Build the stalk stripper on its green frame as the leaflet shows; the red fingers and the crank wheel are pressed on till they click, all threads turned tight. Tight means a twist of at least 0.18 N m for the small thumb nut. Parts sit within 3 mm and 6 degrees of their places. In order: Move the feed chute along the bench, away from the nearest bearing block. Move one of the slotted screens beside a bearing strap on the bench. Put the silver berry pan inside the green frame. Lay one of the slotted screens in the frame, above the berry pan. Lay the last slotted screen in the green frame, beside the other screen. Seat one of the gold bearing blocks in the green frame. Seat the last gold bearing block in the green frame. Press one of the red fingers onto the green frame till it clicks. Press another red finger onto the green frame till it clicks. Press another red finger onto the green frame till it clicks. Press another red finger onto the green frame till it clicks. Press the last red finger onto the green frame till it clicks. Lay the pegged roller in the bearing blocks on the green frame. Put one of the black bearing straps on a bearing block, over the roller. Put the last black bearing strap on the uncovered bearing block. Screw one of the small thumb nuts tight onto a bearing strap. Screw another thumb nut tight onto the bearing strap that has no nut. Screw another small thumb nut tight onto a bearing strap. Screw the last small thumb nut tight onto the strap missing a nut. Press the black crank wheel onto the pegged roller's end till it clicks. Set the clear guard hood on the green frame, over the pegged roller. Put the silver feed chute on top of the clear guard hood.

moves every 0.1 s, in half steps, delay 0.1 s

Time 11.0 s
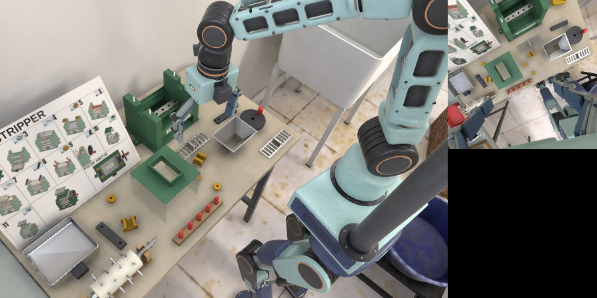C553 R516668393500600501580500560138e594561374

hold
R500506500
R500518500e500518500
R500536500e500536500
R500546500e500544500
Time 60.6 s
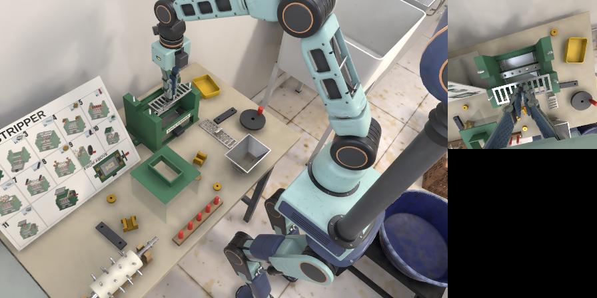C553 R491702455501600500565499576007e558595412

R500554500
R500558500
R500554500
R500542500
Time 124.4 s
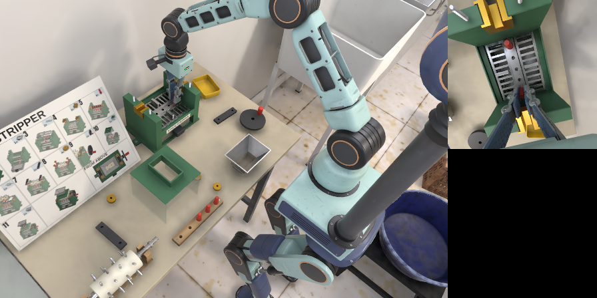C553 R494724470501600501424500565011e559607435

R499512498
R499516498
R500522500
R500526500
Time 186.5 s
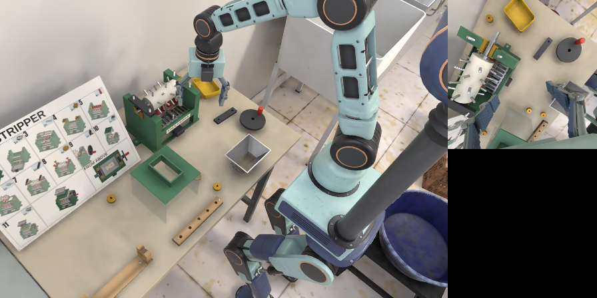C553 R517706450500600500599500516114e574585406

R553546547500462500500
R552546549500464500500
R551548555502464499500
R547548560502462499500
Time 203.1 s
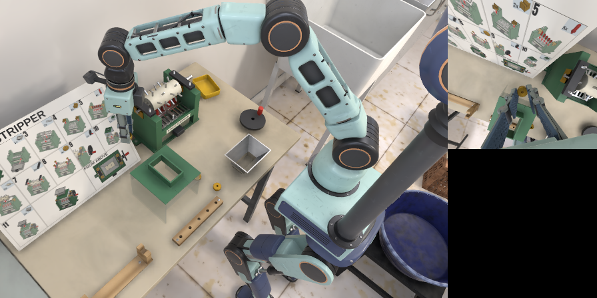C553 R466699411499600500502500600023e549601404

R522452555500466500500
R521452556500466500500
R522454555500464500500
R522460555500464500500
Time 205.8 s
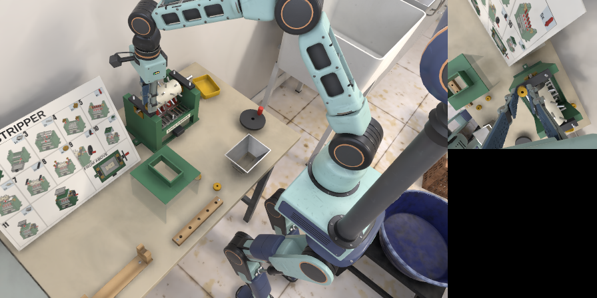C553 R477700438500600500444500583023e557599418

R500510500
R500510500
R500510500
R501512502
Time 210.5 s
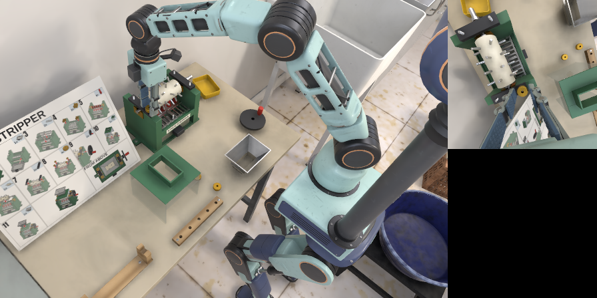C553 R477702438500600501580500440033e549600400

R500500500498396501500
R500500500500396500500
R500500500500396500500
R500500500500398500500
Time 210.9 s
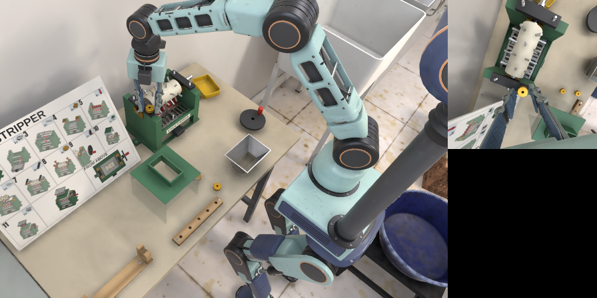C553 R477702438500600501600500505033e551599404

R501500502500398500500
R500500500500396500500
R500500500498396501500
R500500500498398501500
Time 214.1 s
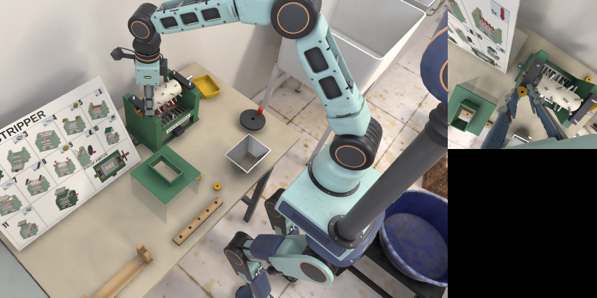C553 R477702438500600500500500600024e555599415

R498502501500604500500
R498502501500602500500
R498502501500602500500
R498502501500604500500
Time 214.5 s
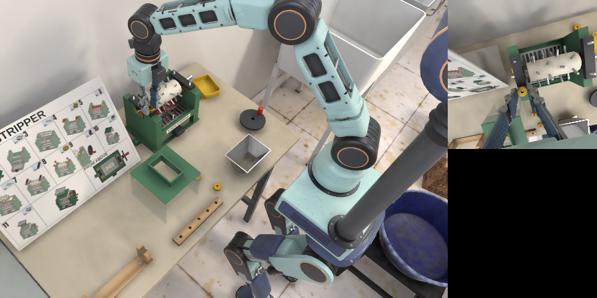C553 R477702438500600500571500571024e553599410

R498502501499604498500
R498502501499604498500
R498504501502604499500
R498504501502604499500
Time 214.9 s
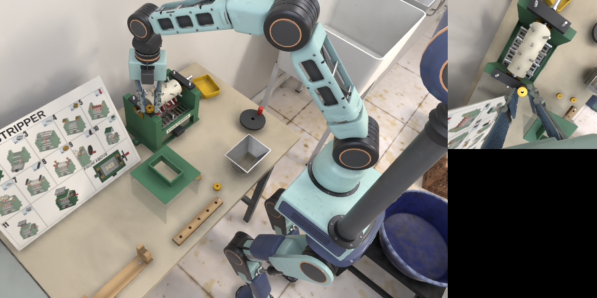C553 R477702438500600500600500500024e551599405

R498504501502604499500
R498504501501604497500
R498504501499604498500
R500504500500604500500
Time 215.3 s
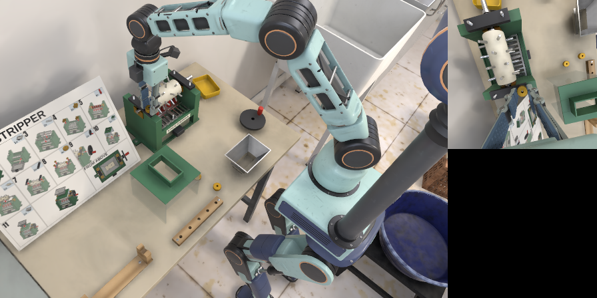C553 R477702438500600500570500429024e549600400

R500504500502602499500
R500504500501604497500
R500504500500604500500
R500504500500596500500
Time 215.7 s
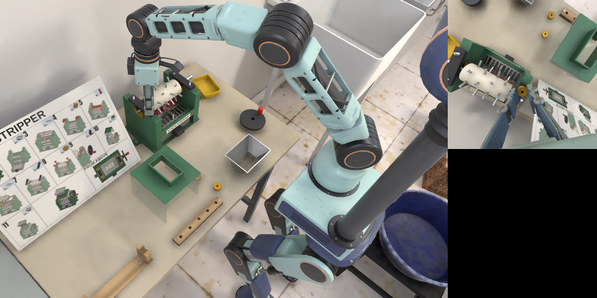C553 R477702438500600500489500401024e546602393

R500504500500560500500
hold
hold
R499504498499500498500
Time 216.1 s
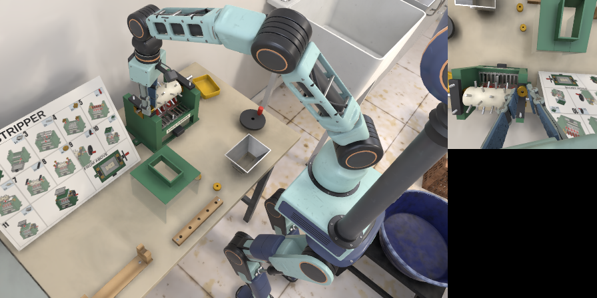C553 R477702438499600501463500407024e545602391

hold
hold
R500500500500500500500
hold
hold
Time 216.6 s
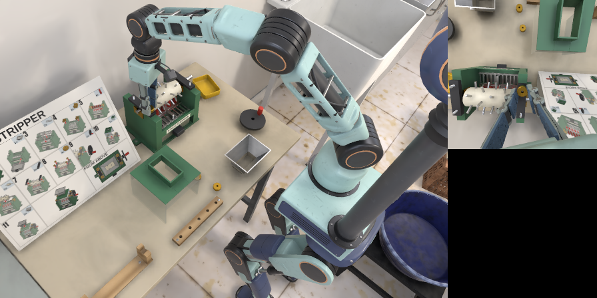C553 R477702438500600500462500407024e545603392

hold
R500502500500454500510
R499504498500410500509
R500504500500396500500
R500500500501396502500
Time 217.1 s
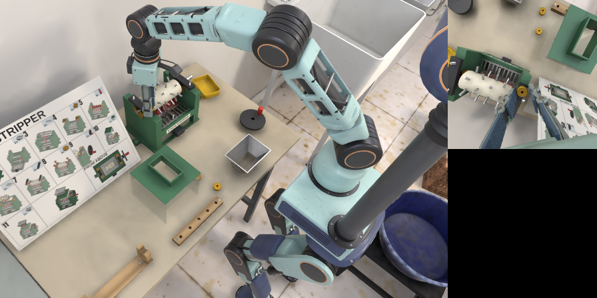C553 R477703438500600500504500400033e546602394

R500498500501396502500
R500498500500396500500
R500500500500396500500
R500500500500396500500
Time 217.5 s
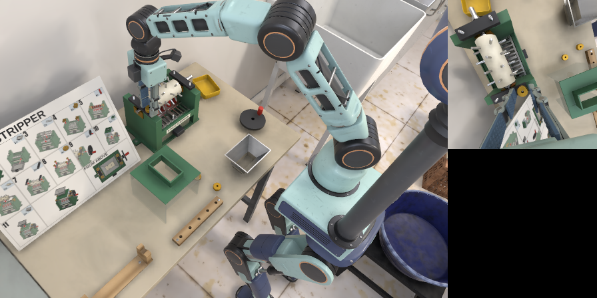C553 R477703438500600501574500433033e548600399

R502500499500396500500
R500500500498396501500
R501500502498396501500
R501500502500398500500
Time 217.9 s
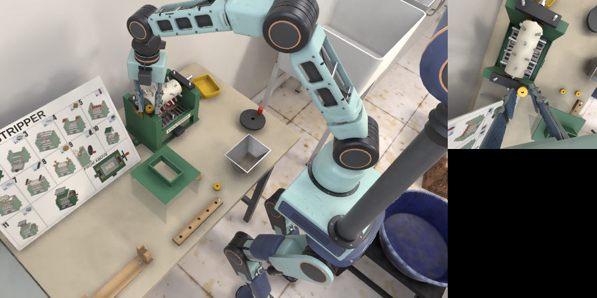C553 R477703438500600500600500505033e551599404

R500500500500396500500
R500500500500396500500
R500500500500396500500
R500500500500396500500
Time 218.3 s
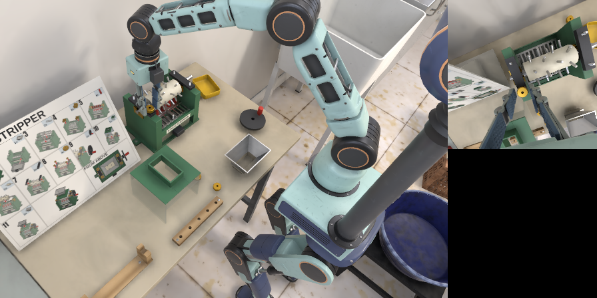C553 R477703438500600501559499581033e553599410

R500500500500396500500
R500500500500398500500
R500500500500396500500
R500500500498396501500
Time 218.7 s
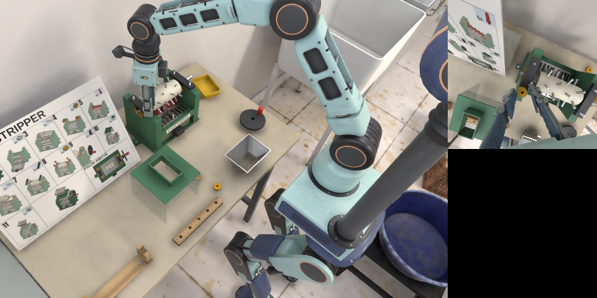C553 R477703438500600501494499600033e554599414

R501500502498396501500
R501500502500396500500
R500500500500398500500
R500500500501398502500
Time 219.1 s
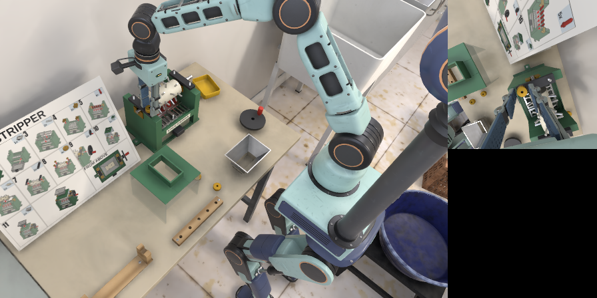C553 R477703438501600500419500558033e556601421

R500500500501398502500
R500500500500396500500
R500500500500396500500
R500500500498396501500
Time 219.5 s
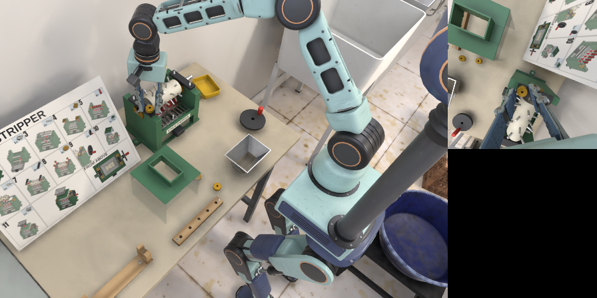C553 R477703438500600501400500494033e558602425

R502500499498396501500
R500500500500412500481
R500500500500484500500
R500500500500562500500
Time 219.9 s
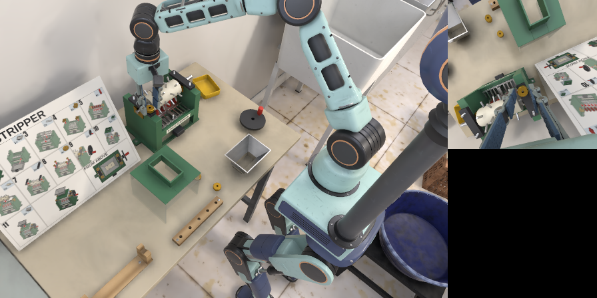C553 R477703438500600500425500434030e559604430

R500500500500598500500
R500500500500604500500
R500500500499606498500
R500500500499604498500
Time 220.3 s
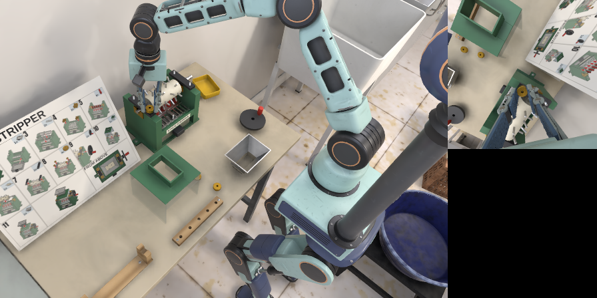C553 R477703438500600500400500499023e558602426

R500500500502604499500
R499500498501604497500
R499500498499604498500
R499502498500604500500
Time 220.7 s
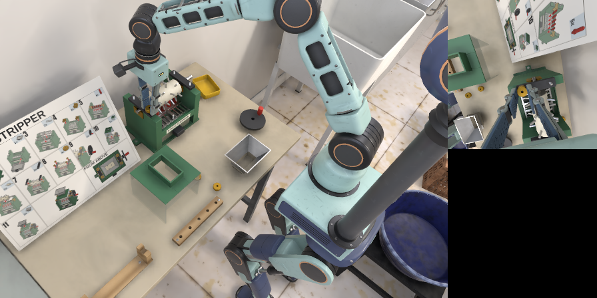C553 R477703438500600500429500571023e557600420

R497502499499602498500
R497502499499602498500
R497502499500604500500
R497502499500604500500
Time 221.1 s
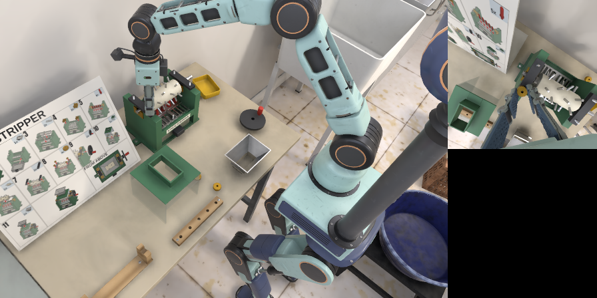C553 R477703438500600500499500600023e555599415

R497502499500604500500
R498502501500604500500
R498502501500604500500
R498502501499604498500
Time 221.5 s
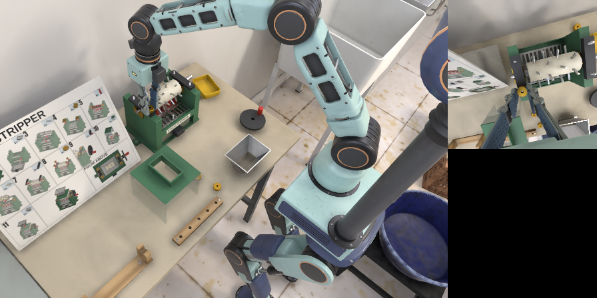C553 R477703438500600500571500571023e553599410

R498502501499604498500
R498502501502604499500
R498502501502602499500
R498502501502604499500
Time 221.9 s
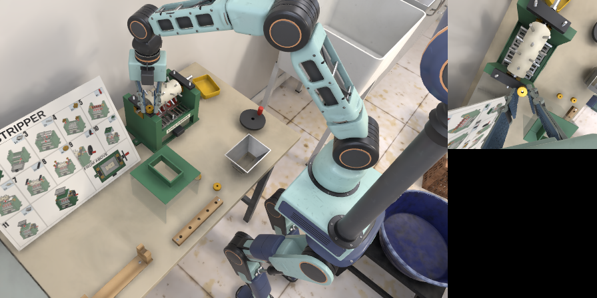C553 R477702438500600500600500490023e551599404

R498504501502604499500
R498504501499604498500
R498504501499604498500
R498504501499604498500
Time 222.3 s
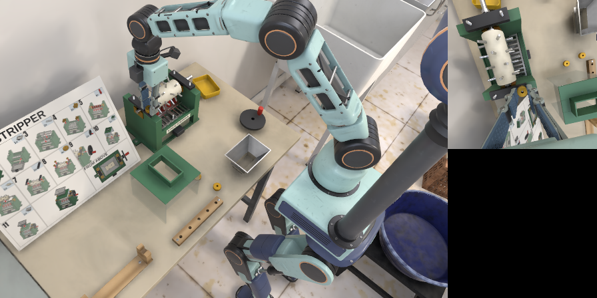C553 R477702438500600500563500422023e548600398

R500504500502604499500
R500504500502602499500
R500504500499604498500
R500504500499596498500
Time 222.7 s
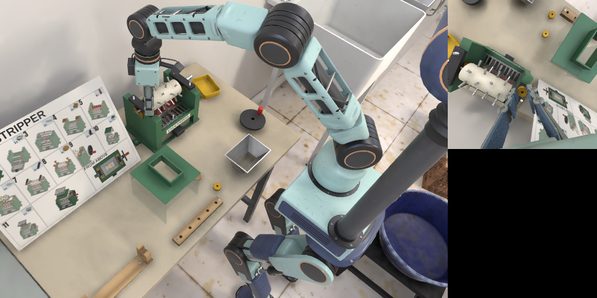C553 R477702438500600500499500400023e547601394

R500504500502560499500
R499504498500522500500
hold
hold
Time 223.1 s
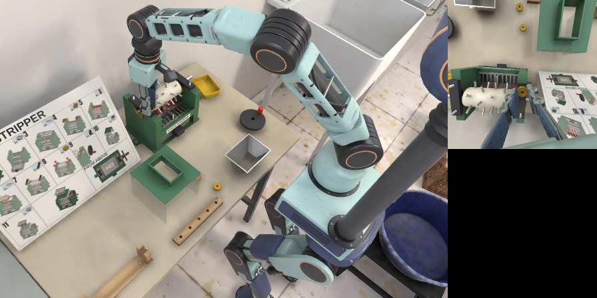C553 R477702438500600501462500407023e545602391

R499504498500454500510
R500504500500410500500
R500504500500396500500
R500500500500396500500
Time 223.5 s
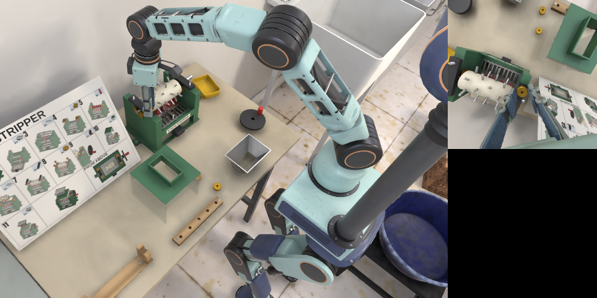C553 R477703438500600500504500400033e546602394

R500498500500396500500
R500498500500396500500
R500500500500396500500
R500500500498396501500
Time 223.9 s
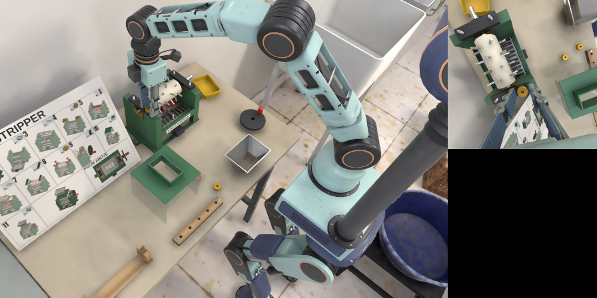C553 R477703438500600501574500432033e548600399

R500500500498396501500
R501500502500396500500
R502500499500396500500
R500500500498396501500
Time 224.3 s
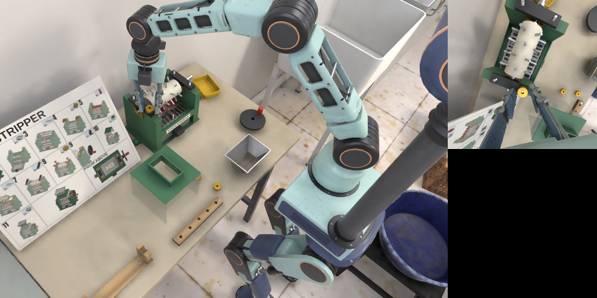C553 R477703438501600501599499515033e551599405

R500500500498396501500
R500500500501396502500
R500500500501396502500
R500500500500398500500
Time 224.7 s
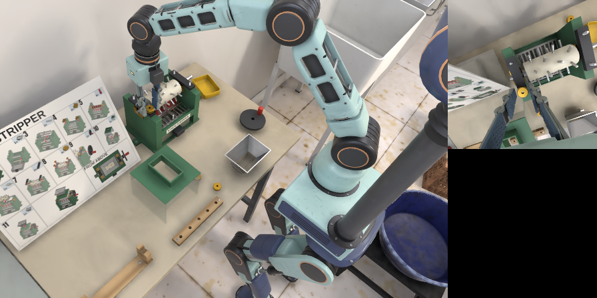C553 R477703438500600501567500574033e553599409

R501500502500396500500
R500500500500396500500
R500500500500396500500
R500500500500396500500
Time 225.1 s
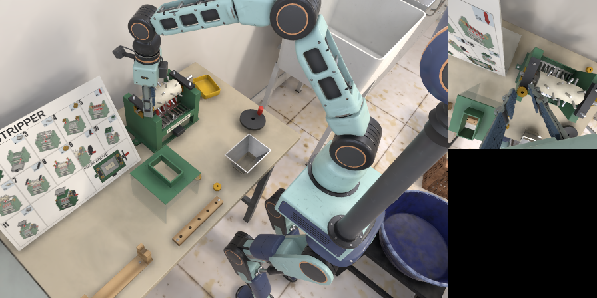C553 R477703438500600501485499599033e555600416

R500500500500396500500
R500500500500396500500
R500500500500396500500
R501500502500396500500
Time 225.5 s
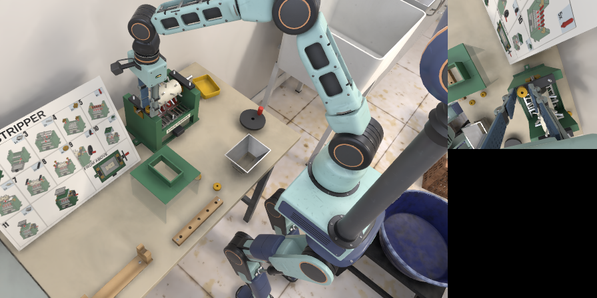C553 R477703438500600501425500566033e556600420

R501500502498398501500
R500500500498398501500
R500498500501396502500
R500500500501396502500
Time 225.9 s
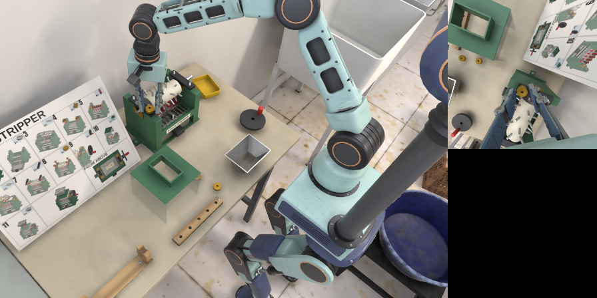C553 R477703438500600500400500494033e558602425

R502500499500396500500
R500500500500410500481
R500500500500484500500
R500502500500562500500
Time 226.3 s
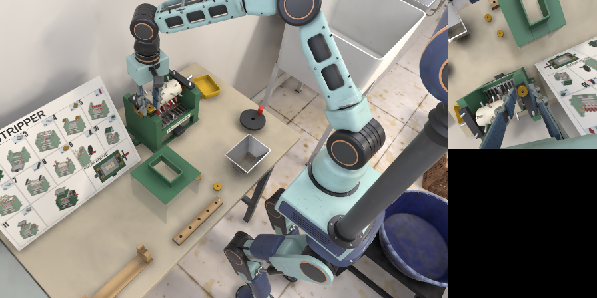C553 R477703438500600501422500437025e559604430

R500500500500598500500
R500500500499606498500
R500500500499606498500
R500500500500604500500
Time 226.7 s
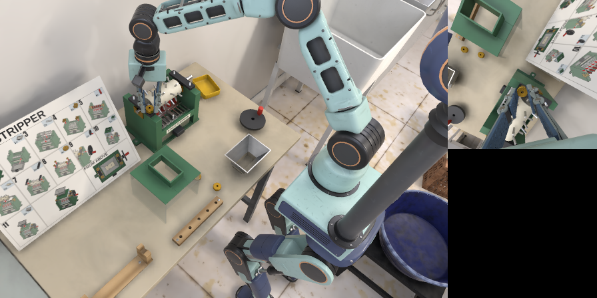C553 R477703438500600500400500499023e558602426

R500502500502604499500
R500502500502604499500
R500502500500602500500
R500502500499604498500
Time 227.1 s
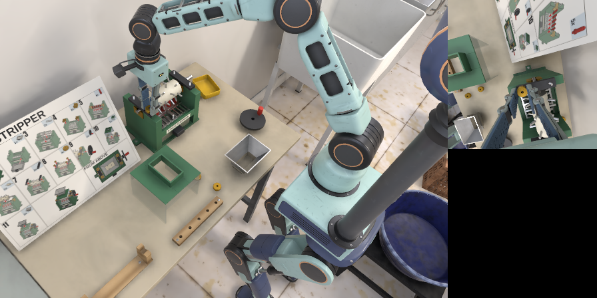C553 R477703438500600501436499577023e556600419

R498502501499604498500
R498502501499604498500
R498502501499602498500
R498502501499602498500
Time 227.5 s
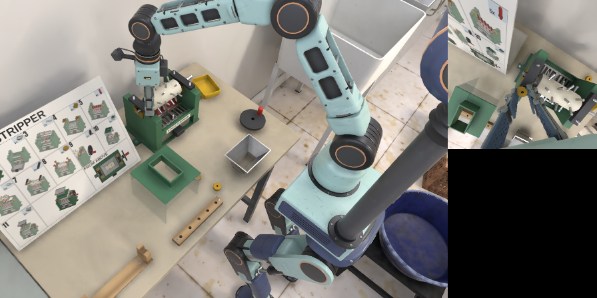C553 R477703438500600500500500600023e555599415

R498502501500604500500
R498502501500604500500
R498502501500604500500
R498502501499604498500
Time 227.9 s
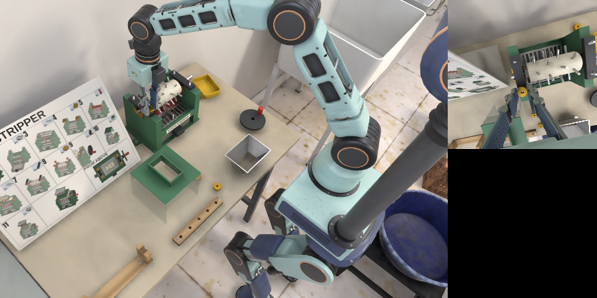C553 R477703438500600500578500563023e552599409

R498502501499604498500
R498504501502604499500
R498504501502604499500
R498504501502604499500
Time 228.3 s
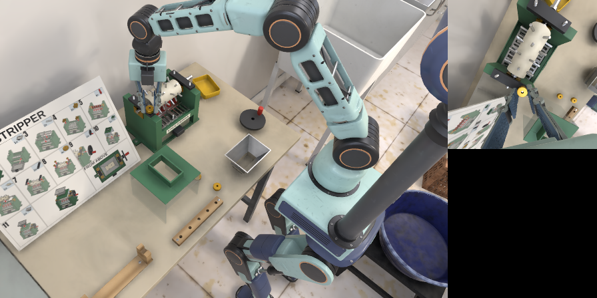C553 R477703438500600500599500489023e550599404

R498504501502602499500
R498504501501602497500
R498504501499604498500
R497504499500604500500
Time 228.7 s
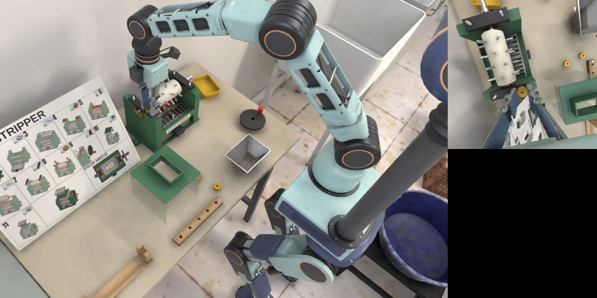C553 R477703438500600500562500422023e548600398

R497504499502602499500
R497504499501604497500
R497504499500604500500
R497504499500596500500
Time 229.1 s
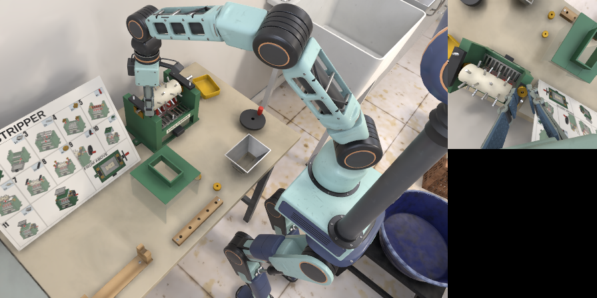C553 R477703438500600500499500400023e546602395

R497504499500560500500
R497504499500520500500
hold
hold
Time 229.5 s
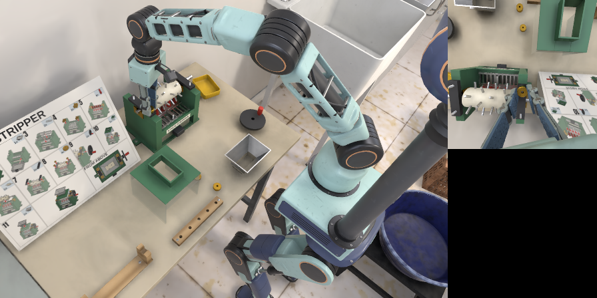C553 R477703438500600500462500407023e545603391

R500500500500500500500
hold
hold
hold
R498502501500454500510
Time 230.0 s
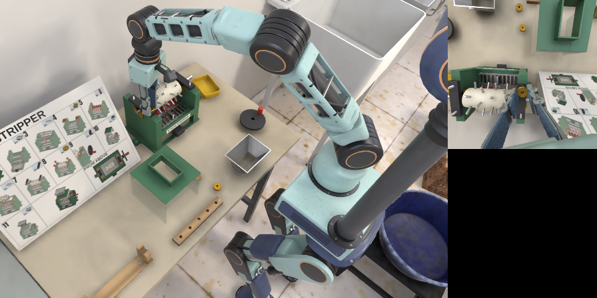C553 R477703438500600500462500407023e545603391

R497504499500410500500
R500504500500396500500
R502500499501396502500
R500498500501396502500
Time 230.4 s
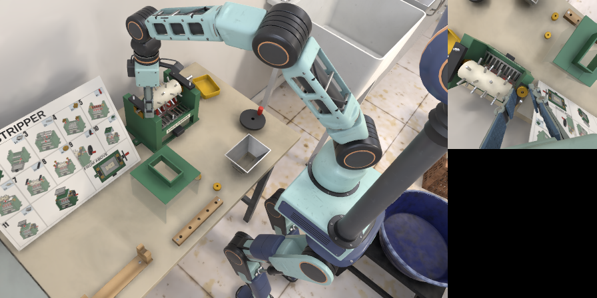C553 R477703438500600500524500403033e546602395

R500500500500396500500
R500502500500396500500
R500500500500396500500
R500498500500398500500
